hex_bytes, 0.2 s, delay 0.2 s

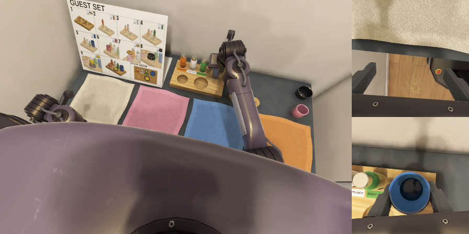R 194 599 487, 5 90 43, 100 -1 -10, 54. L -387 635 201, 0 100 0, 97 0 -24, 110. Base. Head 14 68. Camera 1477, 0 93 37, 100 0 0

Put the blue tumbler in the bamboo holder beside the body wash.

7EC8058288028148008E7800800800800800800000800800800800800
